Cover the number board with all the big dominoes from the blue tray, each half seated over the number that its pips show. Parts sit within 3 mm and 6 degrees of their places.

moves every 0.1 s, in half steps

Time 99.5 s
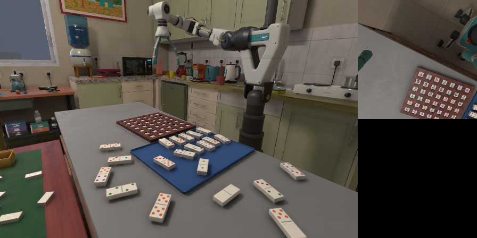C517 R469498548500600500555500417175t500404700i583548700m417548700e518434622

R504498498
Re494524504
Re486544506
Re480560506
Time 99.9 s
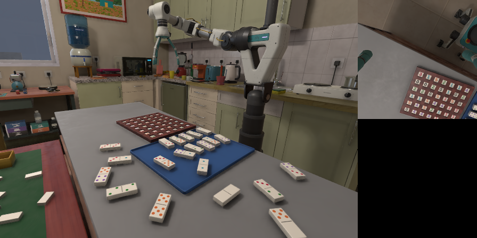C517 R470498548500600500555500417175t500404700i583548700m417548700e517435622

Re480564506
Re482560504
Re484554502
Re486546500
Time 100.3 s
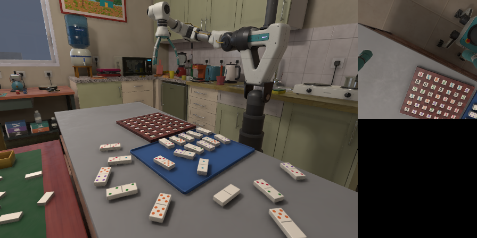C517 R469498548500600500555500417175t500404700i583548700m417548700e514444622

Re488542500
hold
hold
hold
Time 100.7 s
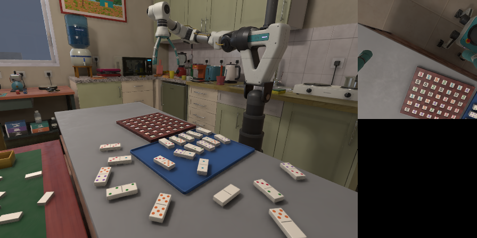C517 R469498548500600500555500417175t500404700i583548700m417548700e513448622

hold
hold
R504498484500498500500t500501500i499499500m501499500e494500494
R506498466500494500500t500507500i494497500m506497500e488486486
R507496440500492500500t500512500i490494500m510494500
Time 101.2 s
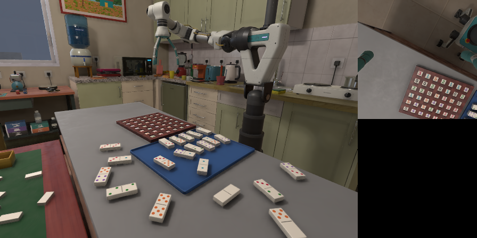C517 R470498547501600500556500417174t500406700i581547700m419547700e512447621

R507496418500488500500t500511500i490495500m510495500
R509496394500484502500t500511500i491495500m509495500
R510498374500480502500t500511500i490495500m509495500
R512498360500478500500t500511500i491494500m509494500
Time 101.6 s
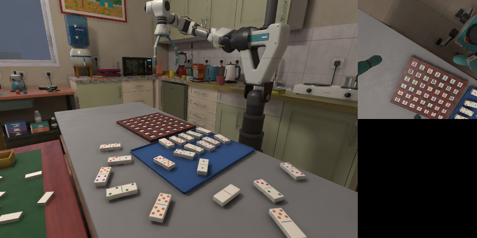C517 R470498530500600501563501423140t500424700i566538700m434539700e507434612

R512500352498478500500t500511500i491494500m509494500e453424393
R512500350498478500500t500511500i491494500m509494500e453438387
R512500350498478500500t500511500i490495500m510495500e455450383
R514500352498478500500t500511500i490495500m510495500e459456378
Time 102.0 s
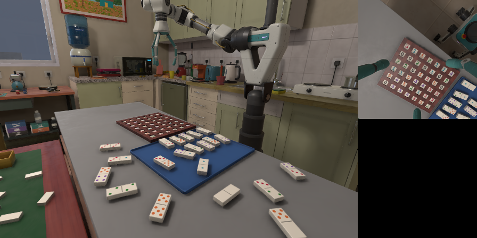C517 R472498507500600501572501431112t500438700i554531700m445531700e500422593

R514500352498478500500t500511500i490495500m510495500e464464376
R514502352498478500500t500511500i490494500m510494500e468472374
R514502352498478500500t500511500i490494500m510494500e472480372
R514502352498478500500t500512500i490494500m510494500e476488370
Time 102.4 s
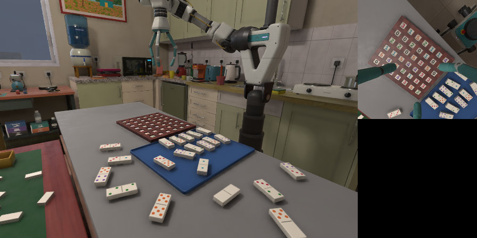C517 R473498486501600501579500439087t500451700i544525700m456525700e494415571

R512502356498478502500t500512500i490494500m510494500e480496372
R512502376498482502500t500512500i490494500m510494500e483508392
R511502400498486502500t500511500i489494500m511494500e475534420
R511500420498488500500t500506500i495497500m505497500e459574442
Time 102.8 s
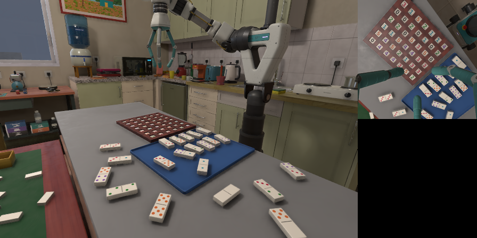C517 R475499466500600501585501447058t500466700i531518700m469518700e492415552

R509500432498488500500t500504500i495497500m505497500e443618451
R505500450t500505499i494497499m506497499e448622463
R502500470498496500500t500511497i487492496m513492496e464592478
Rt500499500i500499500m501500500e484546492
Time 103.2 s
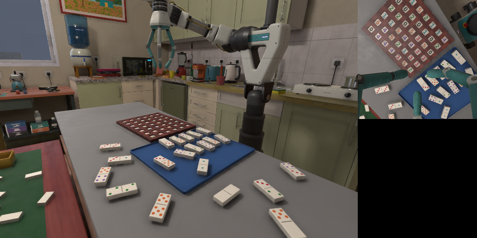C517 R475500456500600500588500452034t500476698i520512698m480512698e484432545

Rt500496501i504502501
hold
hold
Rm499500500
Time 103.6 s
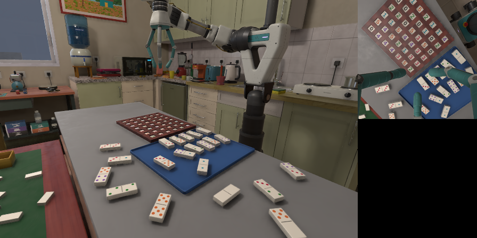C517 R476499456500600500588500452047t500470700i526515700m474515700e484433545

hold
hold
hold
hold
R506496498
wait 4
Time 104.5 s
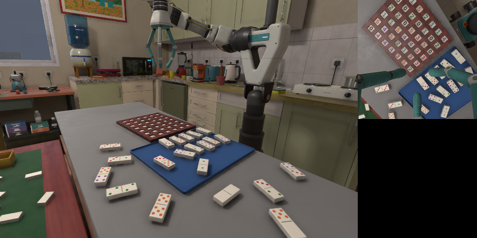C517 R476499456500600500588500452047t500470700i526515700m474515700e484433544

R504498500 B500501501
B501507509
B504517523
B506531539
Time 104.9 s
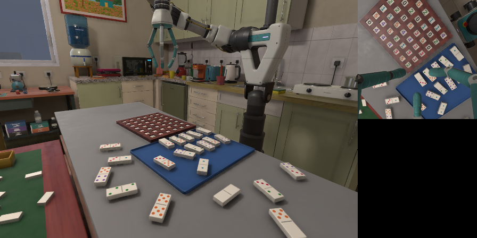C517 R479499449501600499590499455047t500470700i526515700m474515700e484433538

B508543553
B508552565
B509556571
B509557573
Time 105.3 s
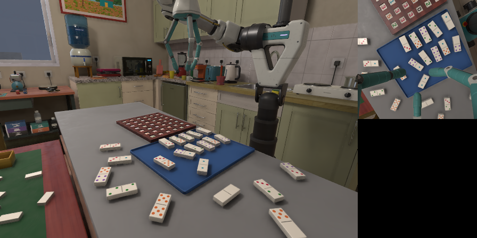C517 R505499404500600500596500473047t500470700i526515700m474515700e491433496

B509553570
B508547563
B506537551
B505527537
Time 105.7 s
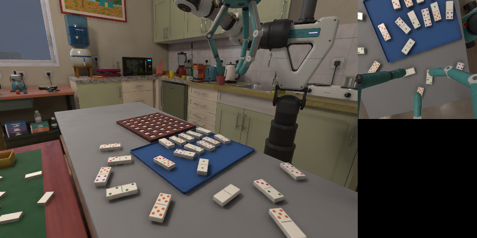C517 R530499373500600501599500488047t500470700i526515700m474515700e503433459

B502514520
hold
hold
hold
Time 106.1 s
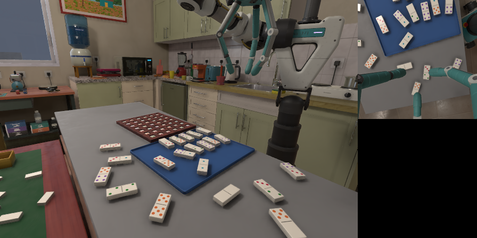C517 R535499368500600500600500491047t500470700i526515700m474515700e506433453

hold
hold
hold
hold
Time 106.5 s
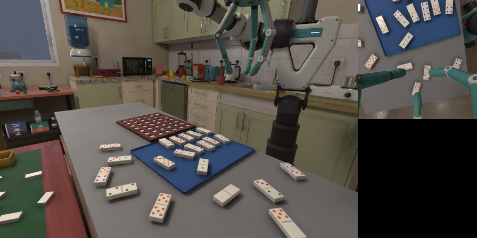C517 R535499369500600500600500491047t500470700i526515700m474515700e506433452

hold
hold
hold
hold
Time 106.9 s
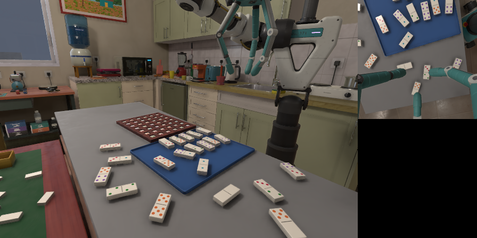C517 R535499368500600500600500491047t500470700i526515700m474515700e507433452

R504504502e496512500
R504516500e496524498
R504530500e496536498
R504546500e496542498
